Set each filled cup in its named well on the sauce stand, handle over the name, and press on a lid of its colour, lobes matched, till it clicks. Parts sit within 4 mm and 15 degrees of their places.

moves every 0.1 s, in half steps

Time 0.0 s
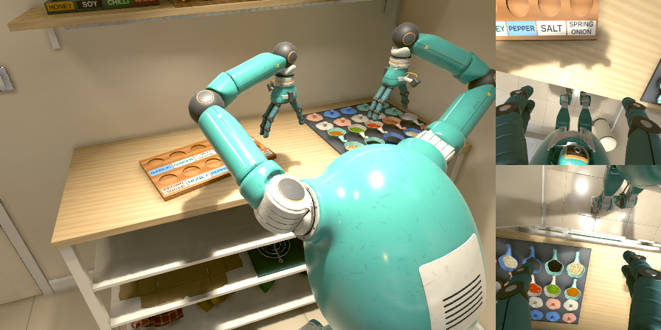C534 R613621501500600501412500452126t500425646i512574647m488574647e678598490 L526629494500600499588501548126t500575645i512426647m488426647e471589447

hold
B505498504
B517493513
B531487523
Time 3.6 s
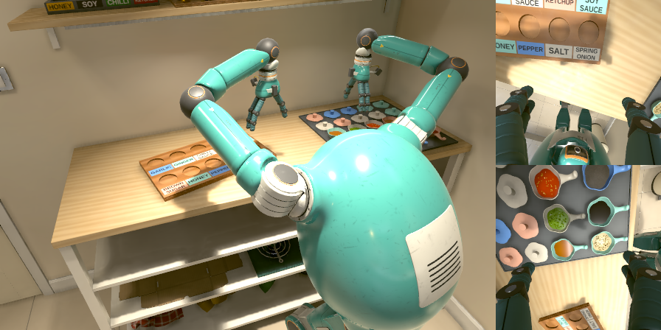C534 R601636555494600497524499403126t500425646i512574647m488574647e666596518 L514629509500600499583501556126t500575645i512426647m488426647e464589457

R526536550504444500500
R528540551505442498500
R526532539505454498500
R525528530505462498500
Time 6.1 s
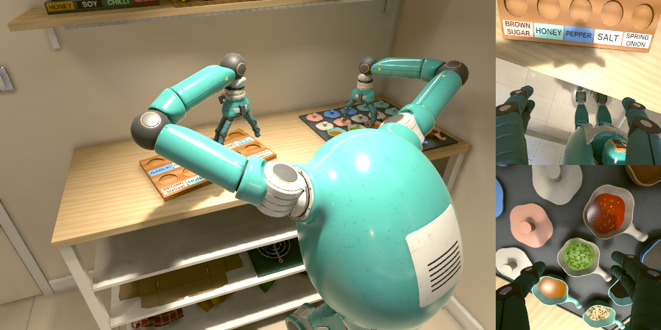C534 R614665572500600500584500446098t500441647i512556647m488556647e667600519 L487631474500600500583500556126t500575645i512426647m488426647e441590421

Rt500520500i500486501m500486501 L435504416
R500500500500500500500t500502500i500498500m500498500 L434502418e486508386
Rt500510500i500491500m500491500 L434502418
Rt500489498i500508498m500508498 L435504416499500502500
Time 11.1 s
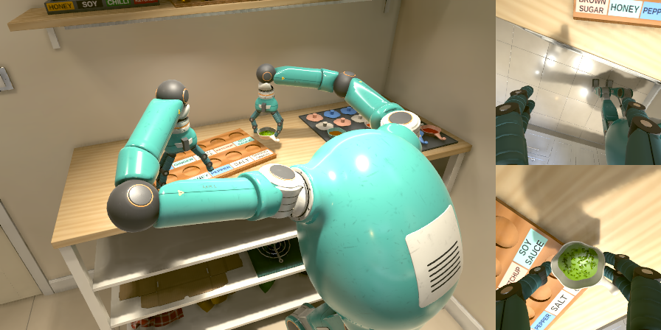C534 R510660544500600500596500471070t500454645i512542647m488541647e588614544 L453633433500600499583501556126t500575645i512426647m488426647e446598362

R417504478499494502500
R443510488
R469516493
R488510498
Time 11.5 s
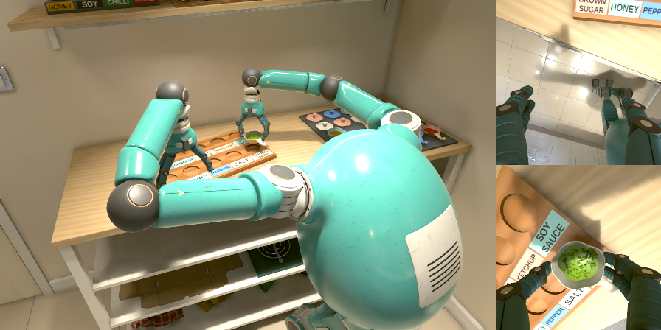C534 R500663542500600500596500473070t500454645i512542647m488541647e575615539 L453633433500600499583501556126t500575645i512426647m488426647e446598362

R496504499
R500500500502500501500
hold
hold
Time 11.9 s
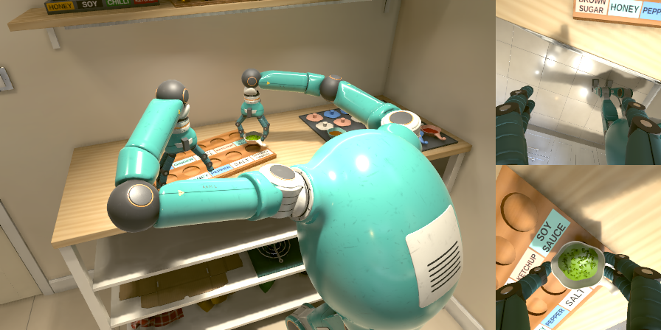C534 R499663542500600500596500473070t500454645i512542647m488541647e574615539 L454633433500600500583501556126t500575645i512426647m488426647e446598362

R498508499498498499500
R497518497498496499500
R498526495497496497500
R497528497497496497500
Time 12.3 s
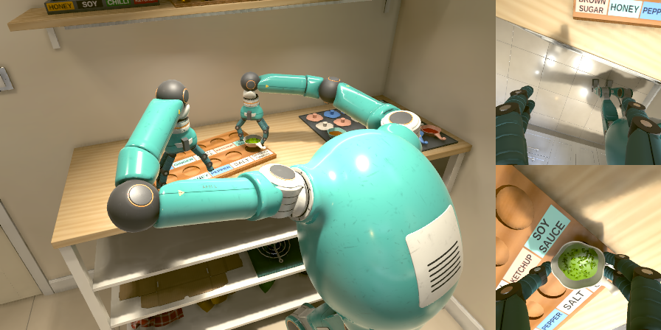C534 R499667541502600499597498475070t500454645i512542647m488541647e573617539 L454633433500600500583501556126t500575645i512426647m488426647e446598362

R497526497
R498522499
R500518500
R502514501
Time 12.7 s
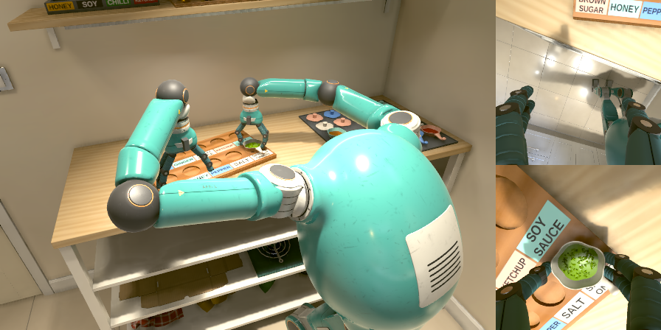C534 R499672541502600498597498476070t500454645i512542647m488541647e573619539 L454633433500600500583501556126t500575645i512426647m488426647e446598362

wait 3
R500500500t500504500i500497500m500497500
Rt500499500i500499500m500499500
Rt500498500i500502500m500502500
Rt500497500i500503500m500503500
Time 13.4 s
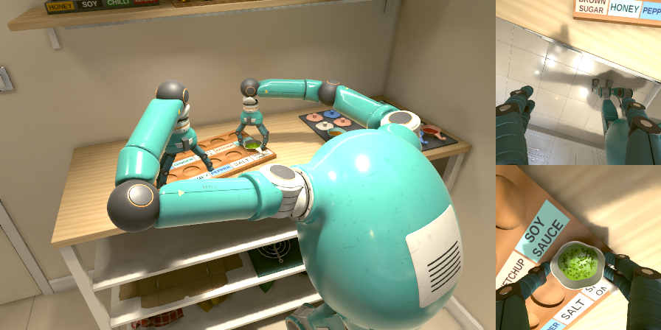C534 R499672541502600498597498476074t500452645i512543647m488542647e573620539 L454633433500600500583501556126t500575645i512426647m488426647e446598362

Rt500497500i500504500m500505500
Rt500493500i500509500m500510500
Rt500490500i500513500m500513500
R500486500t500493500
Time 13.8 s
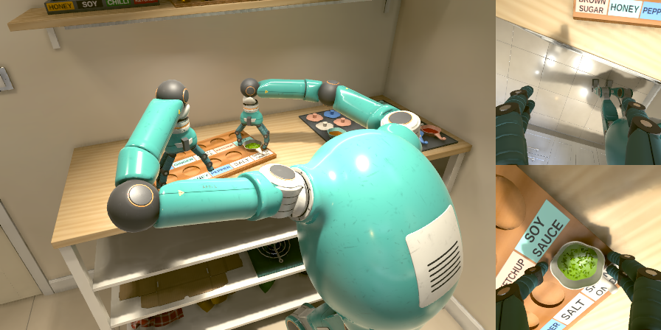C534 R499672541502600498597498476092t500444646i512553647m488553647e573620539 L454633433500600500583501556126t500575645i512426647m488426647e446598362

R500468500t500496500
R516454504
R541452511
R573464522500502500500
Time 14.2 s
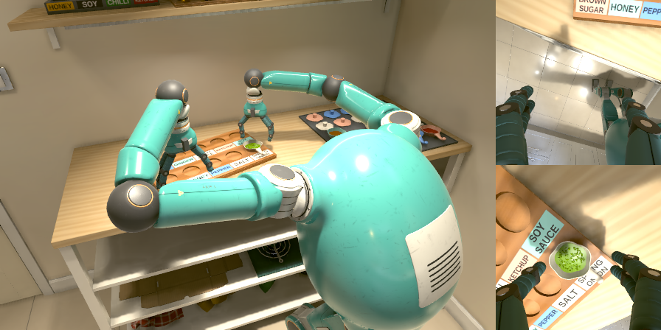C534 R505662542502600499597498476097t500442646i512557647m488556647e577615541 L453633433500600500583500556126t500575645i512426647m488426647e446598362

R605484532
R623498537500504500500e622492532
R627502536500504500500
R625500537500504500500
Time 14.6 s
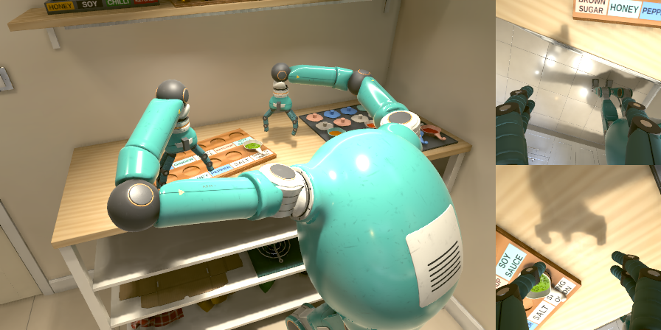C534 R531661550501600499596499473098t500442646i512557647m488557647e602614547 L454633433500600500583500556126t500575645i512426647m488426647e446597362

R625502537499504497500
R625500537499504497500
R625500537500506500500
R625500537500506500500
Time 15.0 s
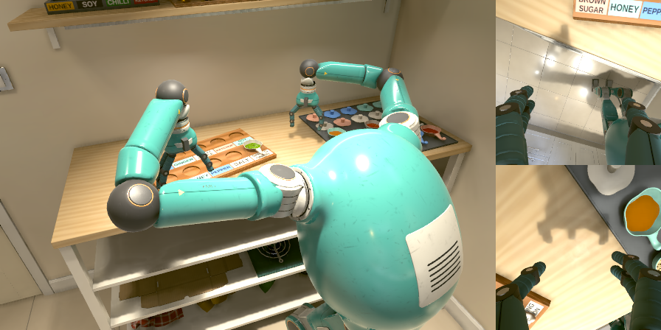C534 R558661559501600499595499469098t500442646i512557647m488557647e628612545 L454633433500600500583500556126t500575645i512426647m488426647e446597362

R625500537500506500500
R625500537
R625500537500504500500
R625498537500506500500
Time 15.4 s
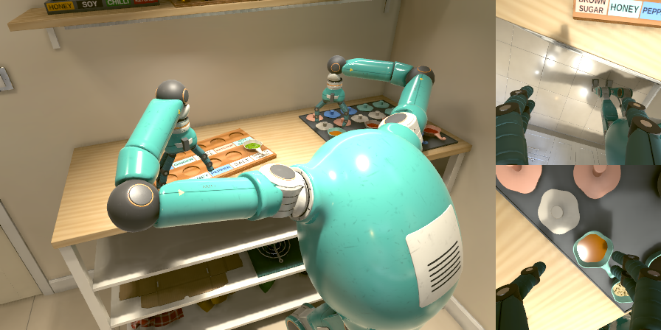C534 R586661567500600499594499466098t500442646i512557647m488557647e650608535 L454633433500600500583500556126t500575645i512426647m488426647e446597362

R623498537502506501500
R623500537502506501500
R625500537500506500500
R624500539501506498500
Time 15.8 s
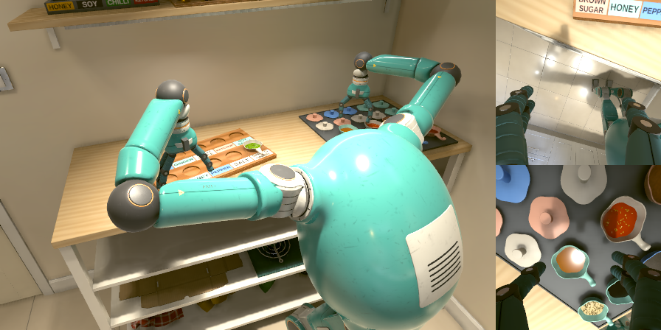C534 R613661575500600499592499462098t500442646i512557647m488557647e664602523 L454633433500600500583500556126t500575645i512426647m488426647e446597362

R624500539503506499500
R623500537502504501500
R625498537500504500500
R624498539500504500500e510496484
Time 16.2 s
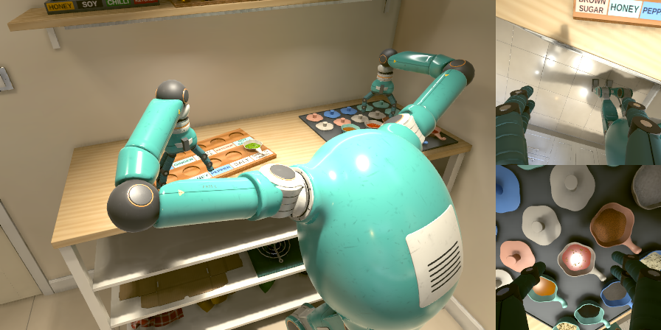C534 R640661583500600499591500458098t500442646i512557647m488557647e669598515 L454633433500600500583500556126t500575645i512426647m488426647e446597362

R624500539503504499500e507504494
R622500538503504499500
R619500535503504499500
R605504532
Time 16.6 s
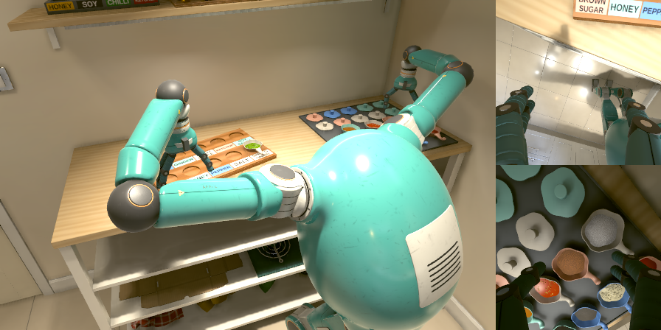C534 R664661590500600499590500456098t500442646i512557647m488557647e670599516 L454633433500600500583501556126t500575645i512426647m488426647e446598362

R588508528501502498500
R563514521
R538518512
R519516507503502499500
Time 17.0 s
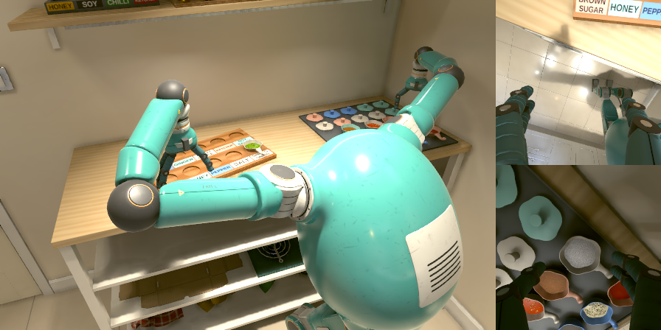C534 R679665595500600499589500455098t500442646i512557647m488557647e667604521 L454633433500600500583501556126t500575645i512426647m488426647e446598362

hold
R500500500
hold
hold
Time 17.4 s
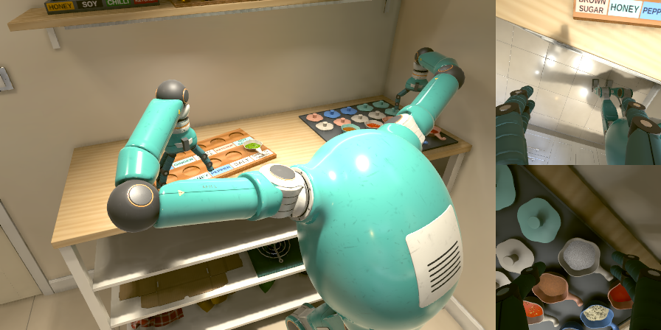C534 R679665595500600500589500454098t500442646i512557647m488557647e667604521 L454633433500600500583501556126t500575645i512426647m488426647e446598362

R501510498500496500500t500506500i500497500m500496500
R500522496500494500500
R500530496i500497500m500496500
R501532498500498500500i500496500m500496500
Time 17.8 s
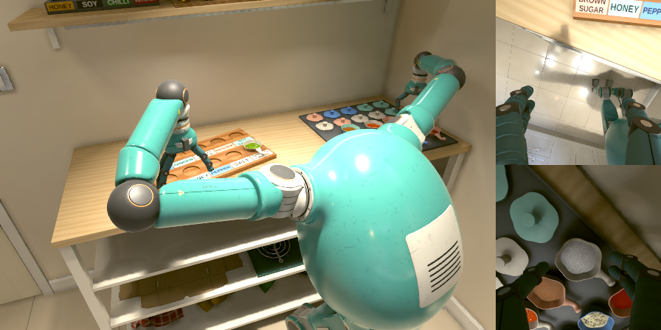C534 R679670594500600500590500457089t500447646i512554647m488553647e667604520 L454633433500600500583501556126t500575645i512426647m488426647e446598362

R501528498m500496500
R498522499t500501500i500496500m500496500
R500512500t500502500i500496500m500496500
Rt500503500i500496500m500496500
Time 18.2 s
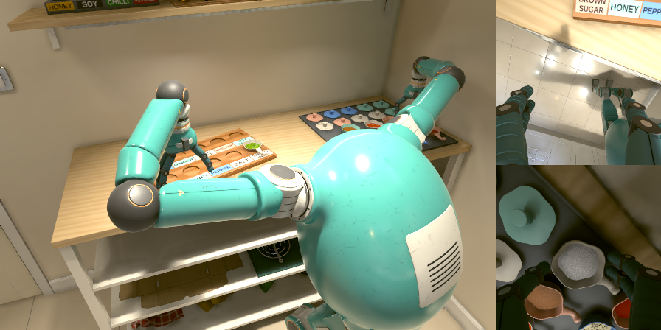C534 R679674594500600500591500458083t500449646i512550647m488549647e667604521 L454633433500600500583501556126t500575645i512426647m488426647e446598362

Rt500503500i500496500m500495500
Rt500503500i500496500m500495500
Rt500503500i500496500m500495500
Rt500503500i500496500m500495500
Rt500503500i500496500m500495500
Rt500499500i500496500m500500499
Ri500496500m500501500
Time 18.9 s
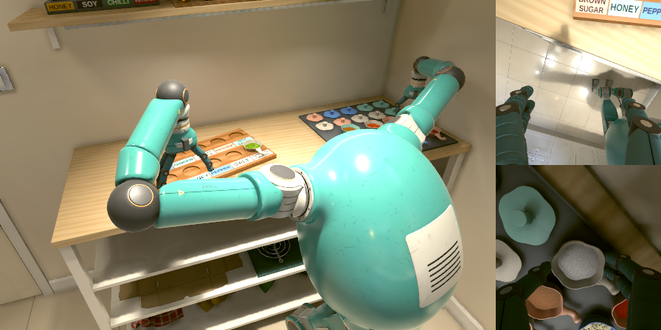C534 R679674594500600500591500457073t500452646i512544647m488542647e667604521 L454633433500600500583501556126t500575645i512426647m488426647e446598362

Ri500495500m500501500
R500496500t500504500i500499500m500497500
R500480500t500508500i500497500m500494500
R498462499t500510500m500494500
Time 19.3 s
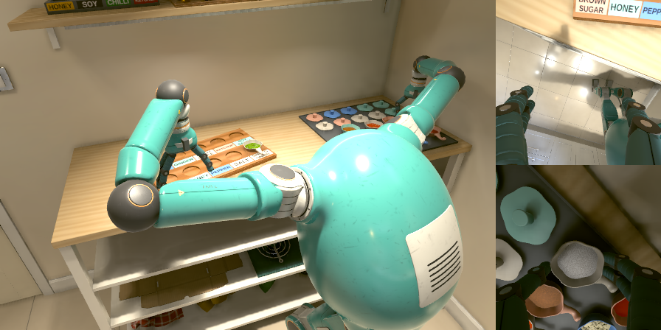C534 R679672594500600500591500458073t500452646i512542647m488542647e667604520 L454633433500600499583501556126t500575645i512426647m488426647e446598362

R485444494500498500500i500495500m500494500
R464436487i500495499
R428456476498498499500
R395482466
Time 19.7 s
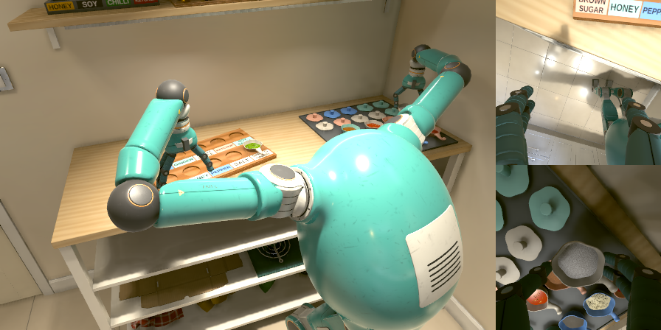C534 R671661592500600500591500458071t500453646i512542647m488542647e669599516 L454633433500600500583501556126t500575645i512426647m488426647e446598362

R380496460499498502500e516486474
R377500457499498502500e511492483
R377502457499496502500
R379502458
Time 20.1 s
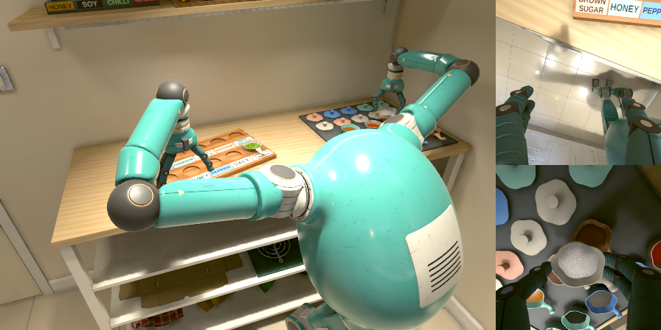C534 R644660583500600501592500460071t500453646i512542646m488542647e671597512 L454633433500600499583501556126t500575645i512426647m488426647e446598362

R377500459497498501500
R378502460498496499500
R378502460
R377500459499496502500
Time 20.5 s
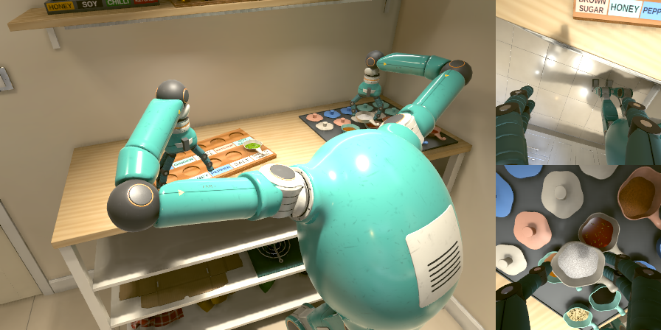C534 R618660574501600501593500462071t500453646i512542646m488542647e668599517 L454633433500600499583501556126t500575645i512426647m488426647e446598362

R378500460
R378500460498496499500
R378500460e439528561
R378502460500496500500
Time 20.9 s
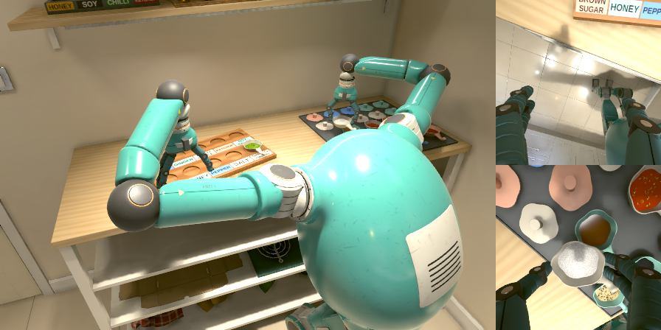C534 R591660565501600501594499465071t500453646i512542646m488542647e657605530 L454633433500600499583501556126t500575645i512426647m488426647e446598362

R378500460
R378502460499496502500
R378500462499496502500
R378500462e393518542
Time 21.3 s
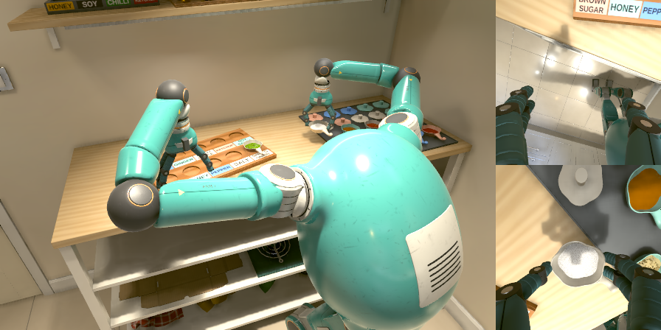C534 R564660556500600501595500468071t500453646i512542646m488542647e638612542 L454633433500600499583501556126t500575645i512426647m488426647e446598362

R378500460500498500500e386512533
R378500460500496500500e383510523
R378500460500496500500e378506513
R380500460500496500500
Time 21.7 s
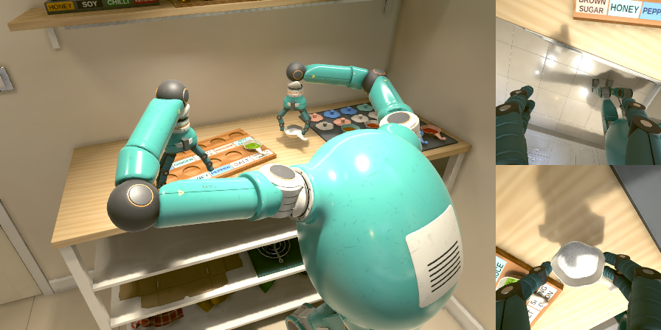C534 R538660547501600501595500470071t500453646i512542646m488542647e612614547 L454632433500600500583501556126t500575645i512426647m488426647e446598362

R378500460
R378498460501496503500
R378500462
R378500462
